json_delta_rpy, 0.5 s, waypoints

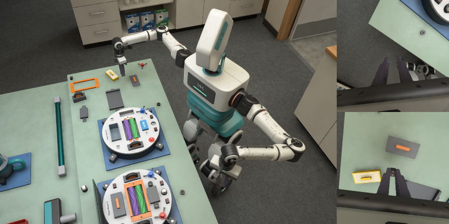R 246 -649 86, 0 0 -100, 24 97 0, 15. L 382 399 208, 0 0 -100, 32 -95 0, 25. Base. Camera 948 705 1440, -41 -50 -77, -77 64 -1

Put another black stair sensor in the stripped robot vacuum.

{"right": {"position": {"x": 114.7, "y": 154.4, "z": 26.9}, "rotation": {"roll": 0.4, "pitch": 0.0, "yaw": 25.3}, "grip": 0.00}, "left": {"position": {"x": 0.2, "y": 0.2, "z": -0.2}, "rotation": {"roll": -0.1, "pitch": -0.1, "yaw": 0.0}}, "base": {"forward": 0.1, "left": 0.0, "turn_left": 0.0}}
